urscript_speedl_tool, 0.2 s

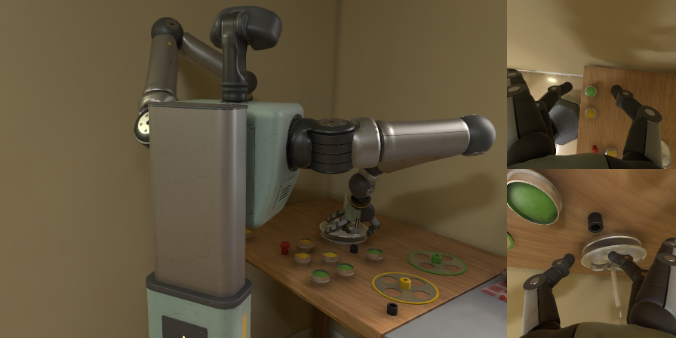R 360 508 1327, 15 83 54, -96 0 27, 52, tips 0 -36 145, 23 101 131, 0 34 147, -23 102 129. L -108 283 1523, -29 87 40, 81 0 59, 59, tips 0 40 145, 23 -101 131, 0 -38 147, -23 -102 129. Base. Camera 582, 0 22 98, 100 -1 0

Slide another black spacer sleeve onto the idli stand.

speedl(in_tool([0.061, 0.042, 0.002, -0.03, -0.01, -0.03]), a=5) # right
rq_move(149) # right
set_thumb([0.000, 0.000, 0.000]) # right
set_index([0.000, 0.000, 0.000]) # right
set_middle([0.000, 0.000, 0.000]) # right
set_ring([0.000, 0.000, 0.000]) # right
speedl(in_tool([0.000, 0.000, 0.000, 0.00, 0.00, 0.00]), a=5) # left
rq_move(134) # left
set_thumb([0.000, 0.000, 0.000]) # left
set_index([0.000, 0.000, 0.000]) # left
set_middle([0.000, 0.000, 0.000]) # left
set_ring([0.000, 0.000, 0.000]) # left
set_base([0.000, 0.000, 0.00])
